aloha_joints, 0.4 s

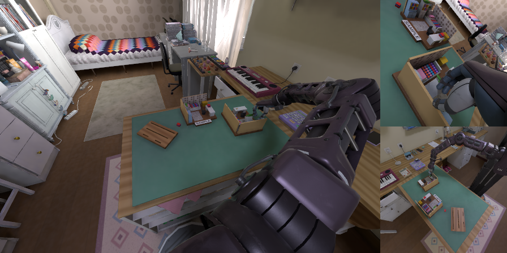R joints 7 103 -56 56 -10 44 107, 295 -668 144, -5 0 -100, 100 -7 -5, 16, tips 12 25 104, 20 53 106, 5 54 105, -8 34 55, -18 33 50. Torso joints 666. Base. Head -38 46. Camera 113 -54 603, 55 -43 -72, -62 -79 0
[0.118, 1.790, -0.971, 0.969, -0.166, 0.764, 1.864, 0.20, 0.012, 0.025, 0.104, 0.020, 0.053, 0.106, 0.005, 0.054, 0.105, -0.008, 0.034, 0.055, -0.018, 0.033, 0.050, 0.666, 0.000, 0.000, 0.000, -0.665, 0.804]

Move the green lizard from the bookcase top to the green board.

[0.120, 1.797, -0.973, 0.967, -0.164, 0.773, 1.865, 0.20, 0.012, 0.025, 0.104, 0.020, 0.053, 0.106, 0.005, 0.054, 0.105, -0.008, 0.034, 0.055, -0.017, 0.033, 0.050, 0.666, 0.000, 0.000, 0.000, -0.665, 0.804]
